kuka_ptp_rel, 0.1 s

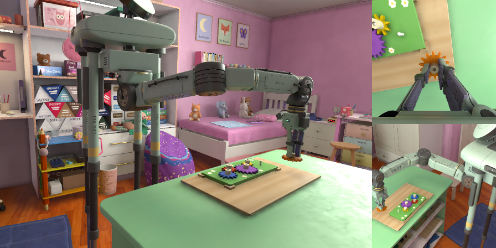R joints -16 103 -97 74 104 -87 89, 597 492 851, 1 0 -100, 1 100 0, 18. Torso joints 608. Base. Camera 1205 -309 1100, -86 48 -17, 48 88 4

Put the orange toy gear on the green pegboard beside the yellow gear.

PTP_REL {A1 2.46, A2 1.10, A3 0.34, A4 5.21, A5 0.78, A6 0.82, A7 1.90}
GRIP(13.5)
